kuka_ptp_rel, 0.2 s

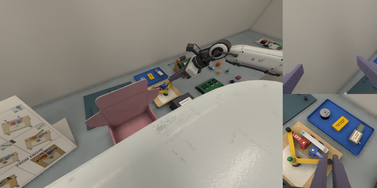R joints 103 104 -113 121 -91 53 -14, 399 -410 93, 45 24 -86, 48 -88 0, 11. L joints 35 73 29 121 -72 78 -1, 406 295 513, 77 -58 -28, -63 -77 -13, 128. Torso joints 391. Base. Head -30 54. Camera 133 -37 510, 50 -30 -81, -51 -86 0

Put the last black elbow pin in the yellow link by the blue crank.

R: PTP_REL {A1 -0.25, A2 -0.17, A3 -0.30, A4 0.03, A5 -0.31, A6 -0.53, A7 0.23}
R: GRIP(0.3)
